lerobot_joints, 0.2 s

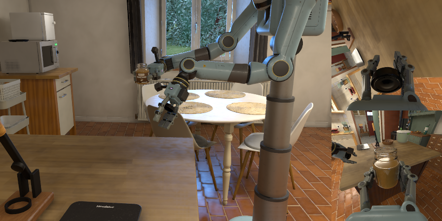R joints 35 -10 41 79 -57 78, 627 69 214, 40 90 -16, 92 -40 3, 57. L joints 8 5 87 -28 -70 147, 510 387 102, 41 50 -76, -46 -61 -65, 38. Torso joints 733. Camera 397 1395 412, 9 -96 -25, -100 -9 0
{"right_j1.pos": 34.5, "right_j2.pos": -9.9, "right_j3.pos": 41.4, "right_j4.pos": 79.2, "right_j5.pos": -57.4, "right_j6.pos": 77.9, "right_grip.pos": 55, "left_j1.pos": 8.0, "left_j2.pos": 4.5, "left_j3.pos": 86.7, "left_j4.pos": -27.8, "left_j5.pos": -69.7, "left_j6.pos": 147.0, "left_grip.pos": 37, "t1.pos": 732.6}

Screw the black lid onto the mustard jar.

{"right_j1.pos": 34.5, "right_j2.pos": -9.9, "right_j3.pos": 41.6, "right_j4.pos": 79.3, "right_j5.pos": -57.4, "right_j6.pos": 77.9, "right_grip.pos": 42, "left_j1.pos": 3.7, "left_j2.pos": 6.1, "left_j3.pos": 83.3, "left_j4.pos": -34.6, "left_j5.pos": -59.1, "left_j6.pos": 152.8, "left_grip.pos": 36, "t1.pos": 732.6}
